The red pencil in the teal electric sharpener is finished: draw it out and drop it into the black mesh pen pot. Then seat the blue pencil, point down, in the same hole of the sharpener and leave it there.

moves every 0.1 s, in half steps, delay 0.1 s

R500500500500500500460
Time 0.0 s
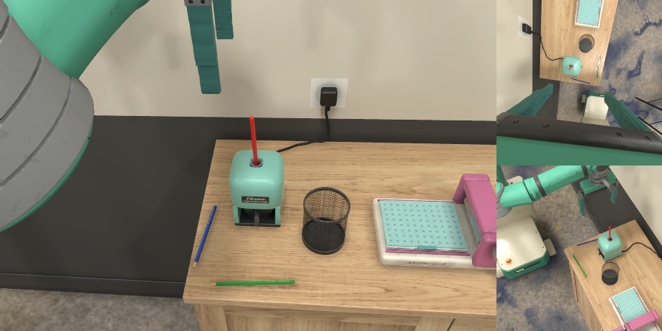C545 R484582385500600500491500400128e462531292

R503516503500496498460
R508540510501490496460
R516564519500482492460
R524580523501476485460
R527580529500474484480
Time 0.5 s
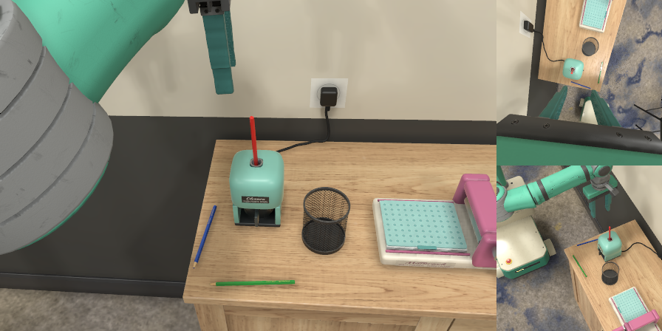C545 R488595388506600500503500400047e464537294

R527570529501476485500
R523554530502482491500
R520538524501490496500
R514520515
R506508507500498498500
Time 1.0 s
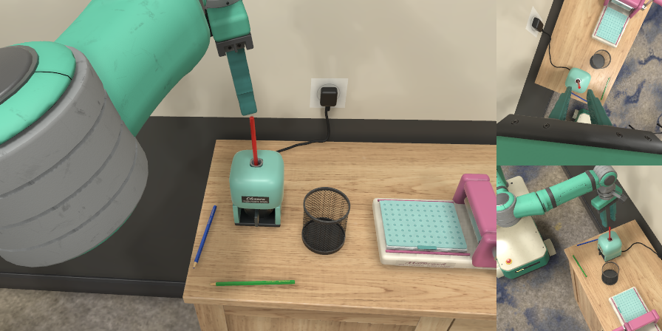C545 R493608395513599502517500401038e466544298

hold
hold
R500502500
R502520500502500500500
R504540499
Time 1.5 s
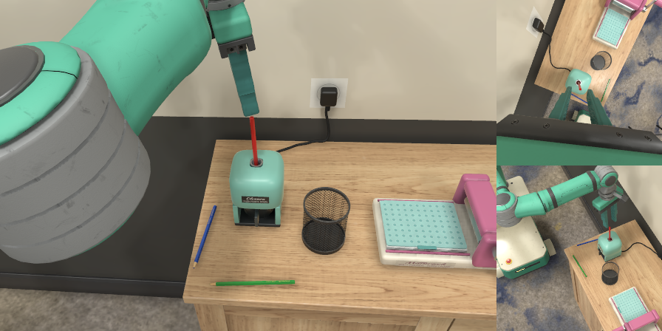C545 R494610395514599503518500402038e466545298

R503552497502500502500
R504552499
R503544497502500500500
R502530500502500500500
R502514500
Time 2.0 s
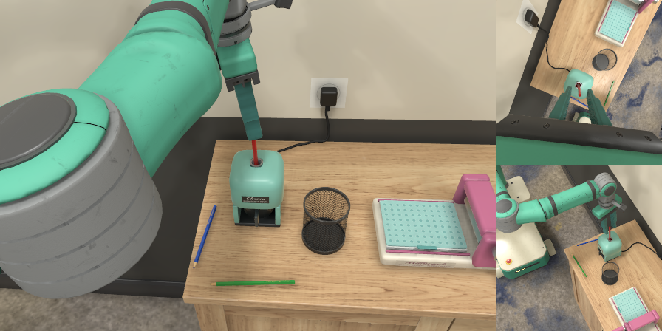C545 R495622394513599504518502402038e467552296

hold
hold
hold
hold
hold
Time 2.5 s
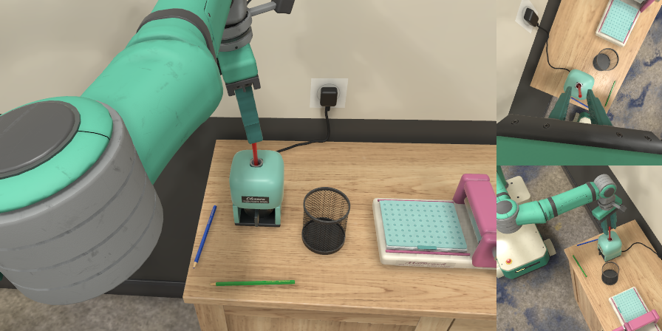C545 R494622395513599504518502402038e467552296

R501500496
R503500493
R503500495
hold
hold
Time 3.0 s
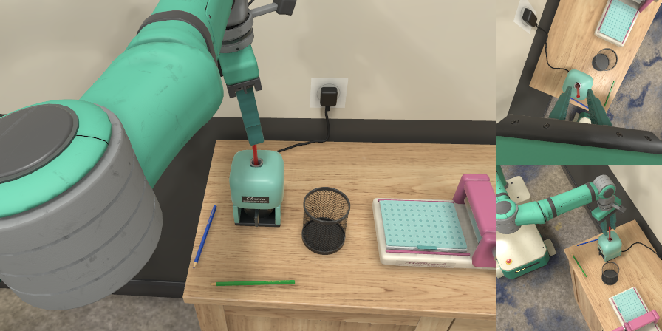C545 R495622394513599504518502402038e467552296

R500500500500500500462
R498500502
hold
hold
R499498496
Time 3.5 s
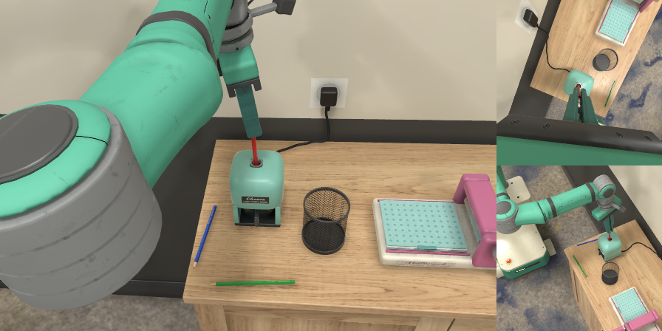C545 R495622394513599505517503402006e467552295

R499484496
R500464498
R500438498
R501420496498496500500
R521422483498486498500
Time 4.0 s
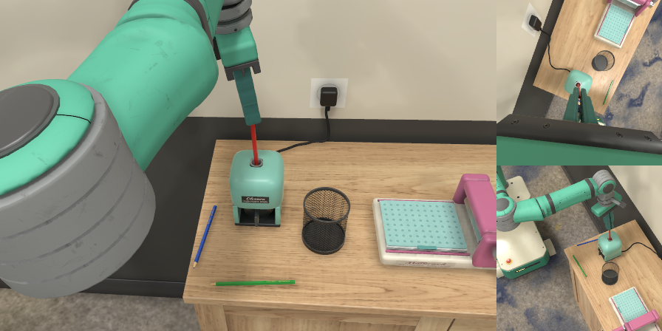C545 R495610394513599505519502402006e466546295

R548440469498474498500
R568472456498468500500
R576500454500464500500
R578524454500464498500
R572534457500464498500
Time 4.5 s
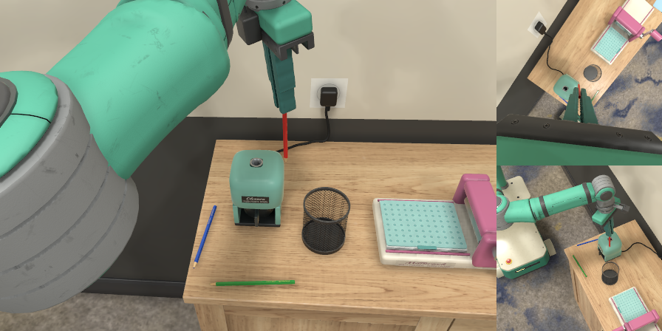C545 R512605383511599508546501411006e466546289

R563540461498468498500
R550542468498474498500
R540540477500482498500
R531530481500490498500
R516518488500496498500
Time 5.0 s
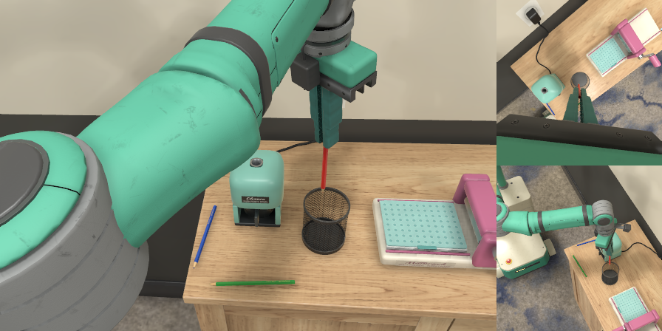C545 R524615376510599509564500423006e466553287

R505506497
hold
hold
R500500500
R498500502
hold
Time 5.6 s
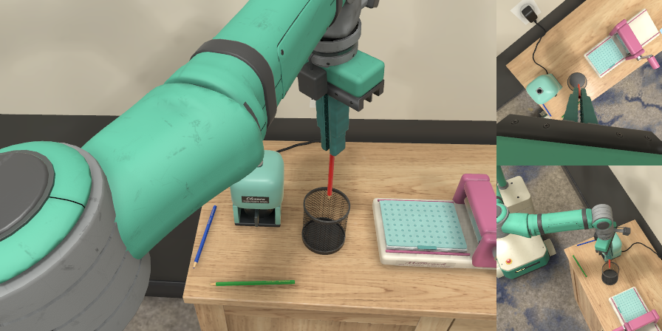C545 R525616375511599509564500423006e466553287

R497500505
R495500503
hold
hold
hold
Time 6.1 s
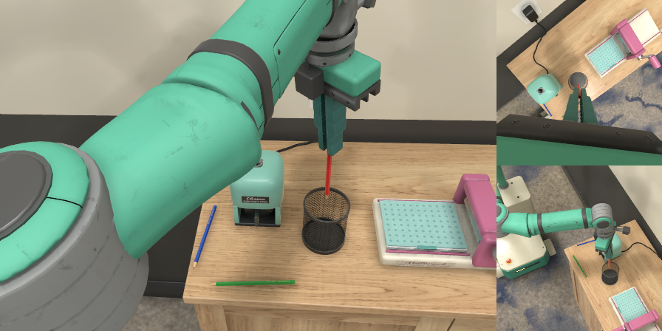C545 R524616375511599509564500423006e466553287

hold
R501524504
R501550504
R500574502
R500584500
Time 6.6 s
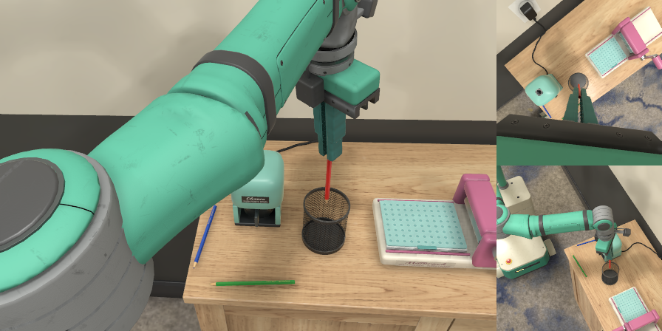C545 R525623376510599509564500423006e467558287

R500582500e502552498
R498570500
R500554498
R502538498
R503518497
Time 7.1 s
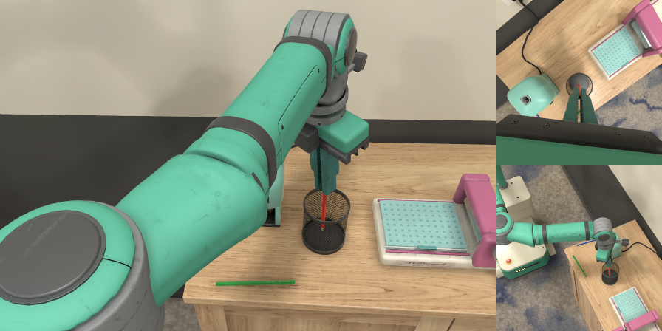C545 R524642376511599509564500423006e467568287

hold
hold
hold
R498500500500500500532
R498500502
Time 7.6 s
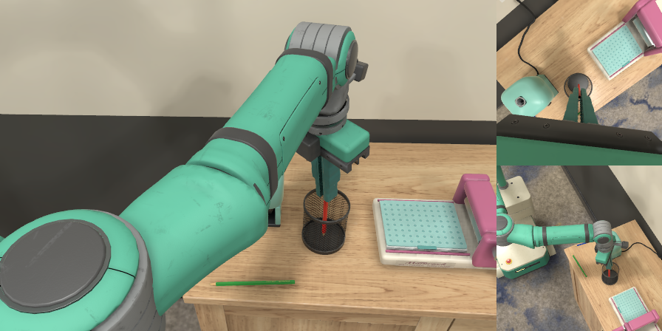C545 R525643376511599509564500423010e467569287

hold
hold
R500496498
R498476498500498500500
R491452496
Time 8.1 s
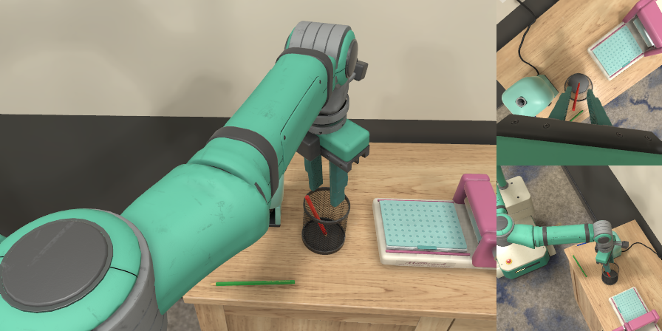C545 R525641376511599509565500424038e467568287

R468438495498492500500
R444442496497484503500
R420470499495478503500
R402502503495474503500
R396520503495470505500
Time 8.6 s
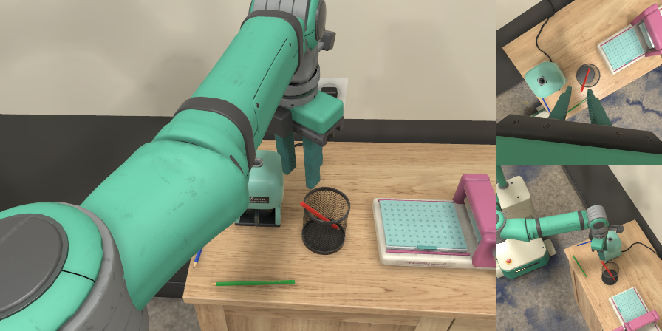C545 R508631375509599507575498434038e466561280

R394524501495468505500
R396530501493466506500e497518488
R398536502493466506500
R403546505493468506500
R411558505495470505500
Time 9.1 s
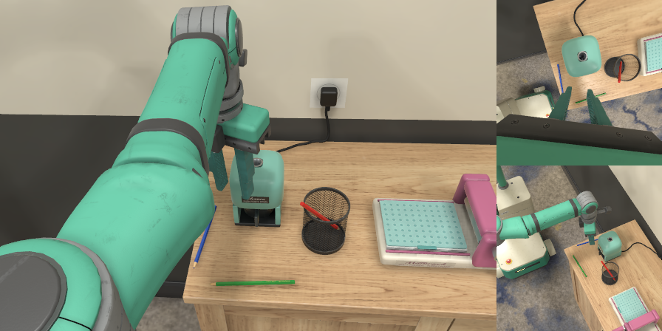C545 R481640376504600503592498460038e465565278

R431574503495472505500
R448582503495476505500
R466578503497482503500
R482568504498488502500
R493552504
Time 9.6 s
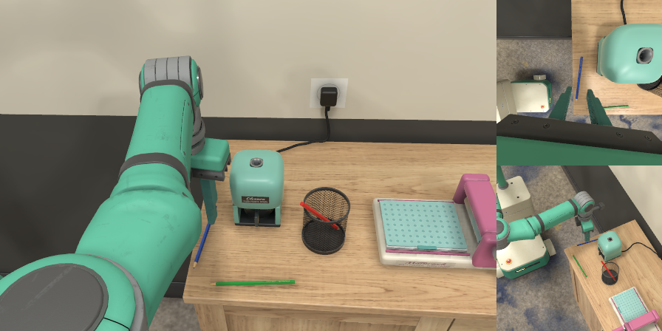C545 R468660377500600500598500479038e465575281

R497538503
R500520502
hold
hold
hold
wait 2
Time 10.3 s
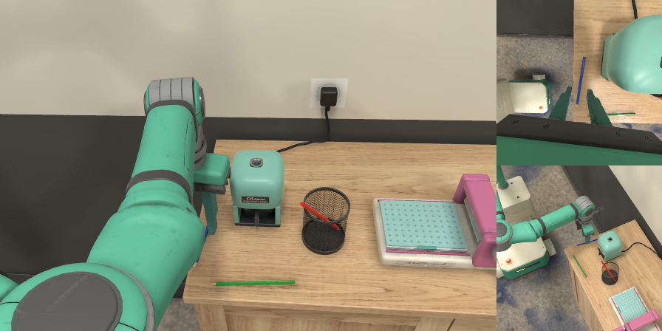C545 R468665378500600500598500479038e465578282

R500498500
hold
hold
hold
R500516498e498516500
R500532498e496526501
